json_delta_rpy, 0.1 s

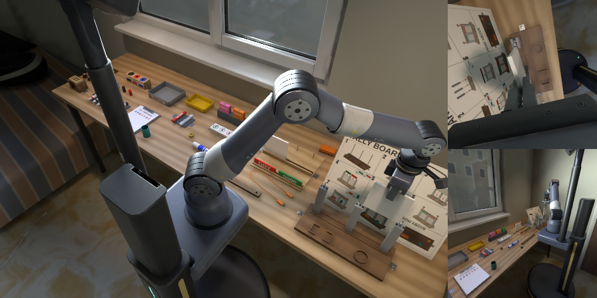R 357 -459 1061, 0 0 -100, -100 1 0, 5. Base. Camera -342 -417 1792, 54 45 -71, 61 -79 -4

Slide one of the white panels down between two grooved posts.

{"arm": {"position": {"x": 0.3, "y": -0.1, "z": -2.1}, "grip": 0.00}}
